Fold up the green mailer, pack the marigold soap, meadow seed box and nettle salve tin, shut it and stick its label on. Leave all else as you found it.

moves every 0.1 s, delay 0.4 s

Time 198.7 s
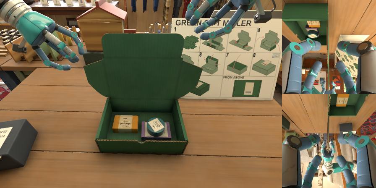C543 R533523328430571502448450431044t500471624i529500623m500529623r471500623e608508269 L455545332564576498448546572042t500528623i527500623m500472623r472500623e387506268 E500542

R489509499t500506500i495500500 L511512498t500496500i495500500r504500500
R479518499t500506500i495500500m500494500r506500500 L521524498t500496500i495500500m500505500r504500500
R477521499t500506500i495500500m500494500r506500500 L523527499t500496500i495500500m500505500r504500500
R481518500t500506500i495500500m500494500r506500500 L519522499t500496500i495500500m500505500r504500500
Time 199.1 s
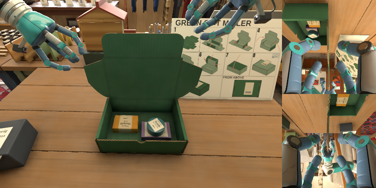C543 R533523328429570503448450431044t500471624i529500623m500529623r472500623e608508268 L455545332564577498448546573043t500528623i528500623m500472623r472500623e387506268 E500542

R489510499t500506500i495500500m500494500r506500500 L511511499t500496500i495500500m500505500r504500500
Rt500506500i495500500m500494500r506500500 L503503498501500500500t500496500i495500500m500505500r504500500
Rt500506500i495500500m500494500r506500500 Lt500496500i495500500m500505500r504500500
Rt500506500i495500500m500494500r506500500 Lt500496500i495500500m500505500r504500500
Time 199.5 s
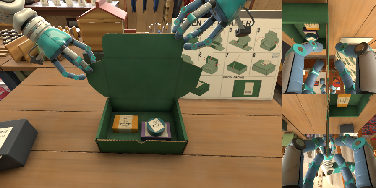C543 R525531328429570502448450431029t500479624i523500623m500522624r478500624e603511269 L463555332564576497449546573032t500523623i522500623m500477623r477500623e392510269 E500542

Rt500506500i495500500m500494500r506500500 L500498500t500496500i495500500m500505500r505500500
Rt500506499i494500499m500494499r506500499 Lt500496500i494500500m500505500r505500500
R500498499t500500499i494500500m500493499r507500499 Lt500496500i494500499m500501499r505500500
Ri495500500m500496499r506500499 Lt500496500i494500499m500500499r505500500
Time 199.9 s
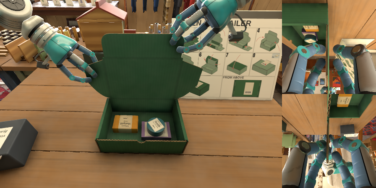C543 R524533328429570502448450431015t500486624i517500623m500515624r485500624e601513269 L465557331564577498449545573021t500518623i517500623m500483623r481500623e394512269 E500542

Ri495500500m500499499r501500499 Lt500496500i499500499m500499500r505500500
Rt500502499i498500498m500497498r503500498 Lt500496500r505500500
Rt500512494i485500490m500483490r517500490 Lt500496501r505500500
R500499498503500500500t500520487i473500479m500471478r530500478 Lt500496500r505500500
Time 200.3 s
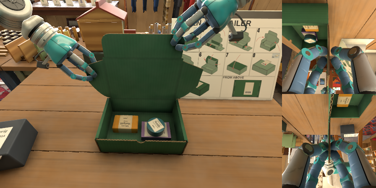C543 R524533328429570503448450431007t500490624i511500623m500510624r491500624e601513269 L465557332564577498449545573013t500513623i512500624m500486623r486500623e394512269 E500542

R500500493515500499500t500524482i467500471m500465469r535500468 Lt500498500r506500500
R500501487528500499500t500522483i468500472m500466470r534500469 Lt500495497i492500497m500508497r508500496
R500502483534500499500 Lt500485490i479500487m500522487r521500484
R500504484535500500500t500521484i469500473e516526461 Lt500477482i468500474m500531476r531500471
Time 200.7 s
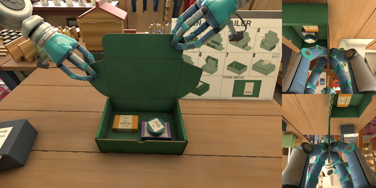C543 R524533328429570503448450431003t500492622i509500622m500508623r492500623e601513269 L465557332564576498449545573010t500509624i512500623m500485623r491500624e394512269 E500542

R500507486536500500500 Lt500476481i467500472m500531474r533500468
R500508487536500499500 Li469500474m500530476r532500470
R500510488536500499500
R500511490536501500500
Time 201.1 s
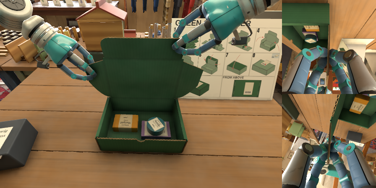C543 R523534324430565530447482417001t500493621i508500622m500507622r492500623e608518260 L465557332564576498449545573003t500507622i509500622m500490622r494500623e394512269 E500542

R500513492536501500500
R500514493536501499500
R501515495536501499500 L500498499
R501515498537500499500
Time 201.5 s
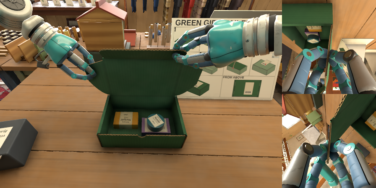C543 R523537320431542558448526419001t500493622i508500622m500507622r492500623e612529242 L465557332564576498449545573002t500506622i508500622m500490621r494500623e394512269 E500542

R500516500537500499500
R500515502536501499500e478512497
R500514503535501499500e475510507
R500513504533501500500e474508515
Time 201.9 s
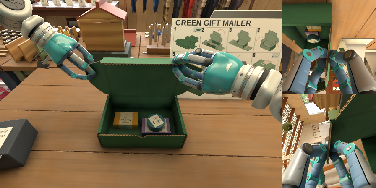C543 R523542317431508572448564443001t500493622i508500622m500507622r492500623e609537226 L465557332564576498448545573002t500506622i508500622m500490621r494500623e394512269 E500542

R500508502521500500500e481504512
R500501500505500500500e494501503 Lm499529477
R501493497487500501500e511498491
R501486495473500501500e522495485
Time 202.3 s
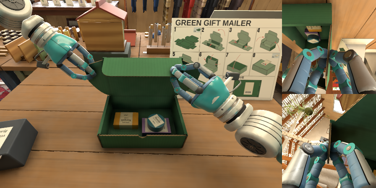C543 R523548318431472567450585483001t500493621i508500622m500507622r492500623e601541225 L465557332564577498448545573002t500506622i508500622m500490621r494500623e394512269 E500542

R501483495466500501500e524492487
R500482496465500501500 Lm499529477r532501471
R500483499465500501500 Lm499529477r532501471
R500483501466500501500e512490515 Li470501475m499529477r532501471
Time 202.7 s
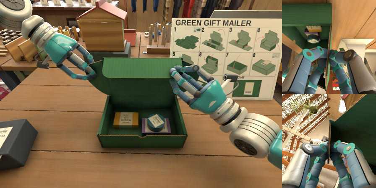C543 R523548318431474568449584482001t500493621i508500622m500507622r493500623e598542226 L465557332564576498448545573002t500506622i508500622m500490621r494500623e394512269 E500542

R501484503466500500500 Li470501475m498529477r532501471
R500485503468500500500i469501474r535501468 Li470501474m498529477r532501470
R500490502480500500500 Lt499477481i470501474m498529477r532501470
R501496500493500500500 Lt499477481i470501474m498529477r532501470
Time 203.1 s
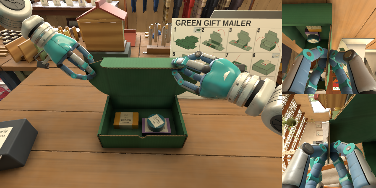C543 R523542318431510572448563442001t500493621i508500622m500507622r493500623e608537225 L465557332565576498449545573002t500506622i508500622m500490621r494500623e394512269 E500542

Lt499477481i470501474m498528477r532501470
Lt499477481i470501474m498528477r532501470
Rt500516489i476501482m500473479r528501478 Lt499477481i470501474m498528477r532501470
Rt500506497i491500495m500490494r511500494 Lt499477481i470501474m498528477r532501470
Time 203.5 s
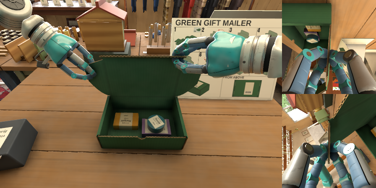C543 R523538319431535563448537423001t500493621i508500622m500507623r493500623e611532235 L465557332565576498449545573002t500506622i508500622m500490621r494500623e394512269 E500542

Rt500499500i501500500m500501500r499500500 Lt499477481i470501474m498528477r532501470
Rt500498500i502500500m500502500r498500500 Lt499477481i470501474m498528477r532501470
Rt500497500i503500500m500503500r497500500 Lt499477481i470501474m498528477r532501470
R500499499t500496499i504500499m500503499r496500499 Lt499477481i470502474m498528477r532501470
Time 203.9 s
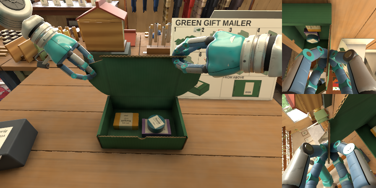C543 R523538319431536563448536423001t500493622i508500622m500507623r493500623e611532235 L465557332564576498449545573002t500506622i508500622m500490621r494500623e394512269 E500542

Rt500486500i513500500m500514499r486500499 Lt499477481i470502474m498528477r532502470
Rt500484501i516500501m500516500r483500500 Lt499477481i470502474m498528477r532502470
Rt500489501i512500501m500512501r488500500 Lt499477481i470502474m497528477r532502470
Rt500496501i506500501 Lt499477481i470502474m497528477r532502470
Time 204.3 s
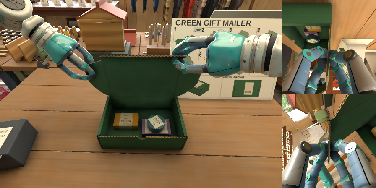C543 R523538319431535564448537423008t500489622i511500622m500511623r489500623e611532235 L465557332564576498449545573002t500506622i508500622m500490621r494500623e394512269 E500542

R502498497 Lt499477481i470502474m497528477r532502470
R511494488 Lt499477481i470502474m497528477r532502470
R521489479498500500500 Lt499477481i470502474m497528478r532502470
R528489484492500500500e525484490 Lt499476481i470502474m497528478r532502470
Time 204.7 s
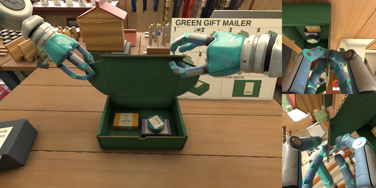C543 R523538319431535564448537423037t500474623i525500623m500524623r475500623e611532235 L465557332564576498448545573002t500506622i508500622m500490621r494500623e394512269 E500542

R530491496484501499500 Lt499476481i470502475m497528478r532502471
R532494511476501498500 Lt499476481i470502475m497528478r532502471
R534497520470501498500 Lt499476481i470502475m497528478r532502470
R534499524468501498500 Lt499476481i470502475m497528478r532502470
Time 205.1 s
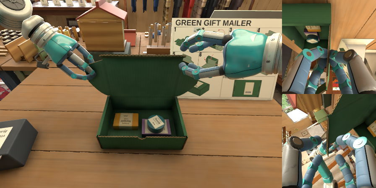C543 R529536313431537563448535422037t500474623i526500623m500525623r474500623e616530231 L465557332564576498448545573002t500506622i508500622m500490621r494500623e394512269 E500542

R530503522467502498500e501473534 Lt499476481i470502475m497528478r532502470
R519516519467502498500 Lt499476481i470502475m497528478r532502470
R507529516469501498500 Lt499476481i470502475m497528478r532502470
R493535512478500498500 Lt499476481i470502475m497528479r532502471
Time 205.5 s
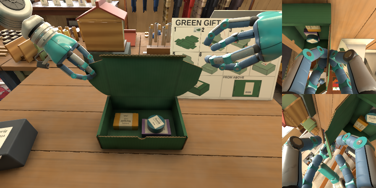C543 R544534318434559546446505416037t500474623i526500623m500525623r474500623e627516239 L465557332564576498448545573002t500506622i508500622m500490621r494500623e394512269 E500542

R482535507489500499500 Lt499476481i470502475m497528479r532502471
R477532504496501499500 Lt499476480i470502475m497528478r532502470
R478526503 Lt499476480i470502475m497527478r532502470
R486514501 Lt499476480i470502475m497527478r532502470
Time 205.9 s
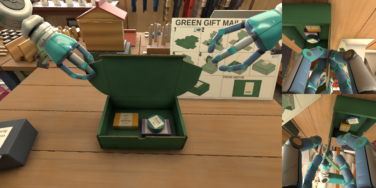C543 R551544326435575516444468424037t500474623i526500623m500525623r474500623e623509253 L465557332564577498448545573002t500506622i508500622m500490621r494500623e394512269 E500542

R495504500 Lt499476480i470502475m497527478r532502470
R500499499500500500500 Lt499476480i470502475m497527478r532502470
Lt499476480i470502475m497527478r532502470
Lt499476480i470502475m497527479r532502470
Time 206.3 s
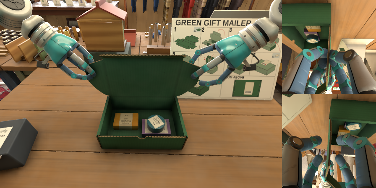C543 R542557328436576511443463426037t500474623i526500623m500525623r474500623e613514259 L465557332564576498448545573002t500506622i508500622m500490621r494500623e394512269 E500542

Rt500505500i496500500m500496500r503500501 Lt499477482i472502478m496526481r531502473
Ri495500500m500495500r504500501 Lt499479484i474503481m496523484r529502476
Rt500506500i495500500m500495500r504500500 Lt499480485i476503483m496521486r527503478
Rt500505500i494500500m500495500r506500500 Lt499481486i478503484m496519487r525503480
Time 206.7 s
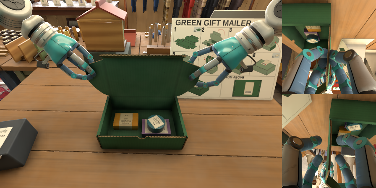C543 R541557328436576511443463426037t500474623i526500623m500525623r474500623e612515260 L465557332564576498448545573002t500506622i508500622m500490621r494500623e394512269 E500542

Rt500505500i495500500m500495500r506500500 Lt499482487i478503485m496518488r524503481
Rt500505500i494500500m500495500r505500500 Lt499482488i479503486m496518489r524503482
Rt500505500i494500500m500494500r506500500 Lt499483487i480503486m496517489r523503482
Rt500505500i494500500m500494500r506500500 Lt499483488i480503487m496516490r523503483
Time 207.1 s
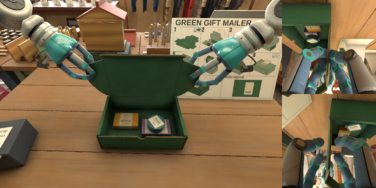C543 R541557328436576511443463426027t500480623i521500623m500521623r478500623e612515260 L465557332564576498448545573002t500506622i509500622m500490621r494500623e394512269 E500542

Rt500505500i494500500m500494500r506500500 Lt499483488i481503487m495516490r523503483
Rt500505500i494500500m500494500r506500500 Lt499483488i481503487m495516490r522503483
Rt500506499i494500499m500494499r506500499 Lt498483488i481503487m495516490r522503483
Rt500503499i498500499m500494499r502500499 Lt498483488i481503487m495515490r522503483
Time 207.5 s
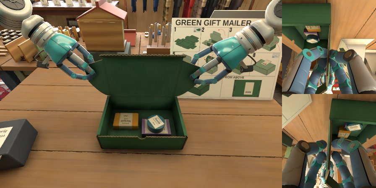C543 R541557328436576511443463426015t500487623i515500624m500515624r484500624e612515260 L465557332564577498448545573002t500506622i509500622m500490622r494500623e394512269 E500542

Ri496500498m500498499r503500498 Lt498483488i481503487m495515491r522503484
Rt500508496i487500493m500489494r512500494 Lt498483488i481503487m495515491r522503484
Rt500514492i478500487m500481488r521500488 Lt498483488i481503487m495515491r522503484
Rt500518488i474500482m500476482r525500483 Lt498483488i481503488m495515491r522503484
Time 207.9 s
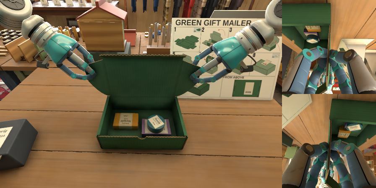C543 R541557328436576511443463426004t500491624i511500624m500509624r489500624e612515260 L465557332564577498448545573002t500506622i509500622m500490622r494500622e394512269 E500542

R500499499500501500500m500477483 L500498498501499500500t498483488i481503488m495515491r522503484
R500499497499505501500t500516489i476500483r523500484 L500499496505494500500t498483488i481504488m495515491r522503484
R499499495498511501500m500478484 L500500492508487500500t498483488i481504487m495515491r522503484
R498499491497518502500 L501500488505480499500t498483488i481504487m495515491r522503484
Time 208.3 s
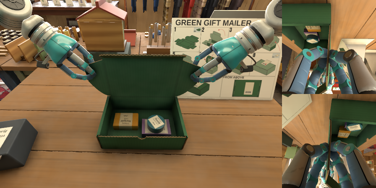C543 R541557328436576511443463426001t500493623i508500623m500507623r491500623e612515260 L465557332564577498448545573002t500506622i509500622m500490621r494500622e394512269 E500542

R497499488497524502500 L502499486501475498500t498483488i481504487m495514491r522504484
R496498487498527502500 L504499486499473498500t498483488i481504488m495514492r522504484
R494498487498528502500 L506499486498472498500t498483488i481504488m495514492r522504484
R493498488498528503500 L508499487498472498500t498483488i482504488m495514492r522504484
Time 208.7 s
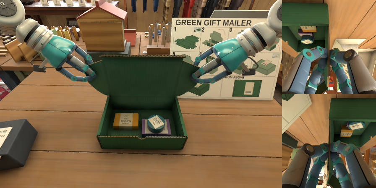C543 R541558327437576517436461434001t500493623i508500623m500507623r492500623e613516258 L465557330564576512439540568002t500506622i509500622m500490621r494500623e390513265 E500542

R491498488498528503500 L509499488498472498500t498483488i482504488m495514492r522504484
R490498487500528502500 L510500487500472498500t498483488i482504488m495514492r522504484e519529478
R489499487502528502500 L511500486502473499500t498483488i482504488m495514492r522504484e526534475
R488500486504528503500i477500484r522500485 L512501485504473498500t498483488i482504488m495514492r522504484e532534473
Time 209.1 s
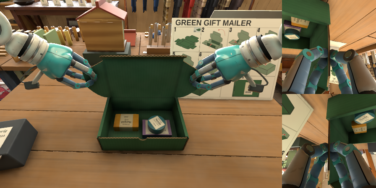C543 R540558323446575538416457465001t500493623i508500623m500507623r492500623e616520249 L466557325556575535418543538003t500506622i509500622m500490621r494500623e385518255 E500542

R488501486505528503500 L512502486506472498500t498483488i481504488m495514492r522504484
R487501487506527503500 L513503486506472497500t498483488i481504488m495513492r522504484
R487502487507527504500 L513504487506473497500t498483488i482504488m495513492r522504484
R487504487509527504500 L513505486508474496500t498483488i482504488m495513492r522504484
